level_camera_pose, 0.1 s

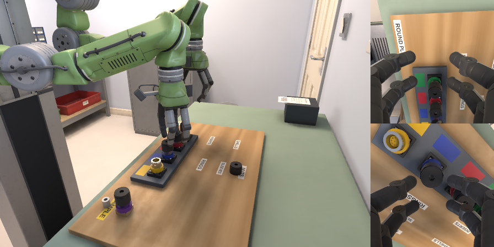R -37 279 553, 0 100 0, -35 0 94, 36, tips 18 -26 146, 18 26 147, -18 26 147, -18 -26 147. L 23 232 757, 0 100 0, 91 0 -42, 41, tips 19 28 146, 18 -29 147, -18 -28 147, -18 28 147. Base. Camera 374, -1 40 91, 100 2 0
R491570388500600500465500594036t500500500i500500500m500500500r500500500 L506558439500600500591500458041t500500500i500500500m500500500r500500500 B500500500

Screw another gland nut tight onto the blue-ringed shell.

R489570390500600500425500567037i500500501m500499499
